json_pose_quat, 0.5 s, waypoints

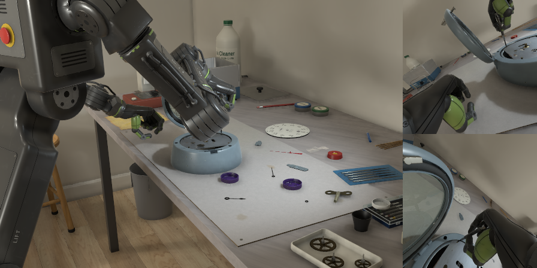R 505 -153 118, 7 -3 -100, 90 -43 8, 0, tips 18 36 106, 19 54 108, 7 45 62, -10 43 55, -22 42 50. L 450 78 26, 22 -29 -93, -91 29 -31, 3, tips 17 -34 107, 18 -60 107, 6 -43 74, -10 -40 66, -21 -39 59. Base. Camera -620 -997 554, 73 60 -33, 62 -78 -4
{"right": {"position": [0.505, -0.153, 0.118], "rotation": [0.032, 0.846, 0.532, 0.022], "gripper": 0.000, "thumb": [0.018, 0.036, 0.106], "index": [0.019, 0.054, 0.108], "middle": [0.007, 0.045, 0.062], "ring": [-0.010, 0.043, 0.055], "little": [-0.022, 0.042, 0.050]}, "left": {"position": [0.450, 0.078, 0.026], "rotation": [0.007, -0.566, 0.803, -0.187], "gripper": 0.003, "thumb": [0.017, -0.034, 0.107], "index": [0.018, -0.060, 0.107], "middle": [0.006, -0.043, 0.074], "ring": [-0.010, -0.040, 0.066], "little": [-0.021, -0.039, 0.059]}, "base": [0.000, 0.000, 0.000]}

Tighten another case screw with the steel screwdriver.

{"right": {"position": [0.503, -0.153, 0.118], "rotation": [0.038, 0.881, 0.472, 0.015], "thumb": [0.020, 0.049, 0.100], "index": [0.021, 0.043, 0.101], "middle": [0.007, 0.045, 0.063], "little": [-0.022, 0.042, 0.051]}, "left": {"position": [0.450, 0.079, 0.026], "middle": [0.006, -0.043, 0.073]}}
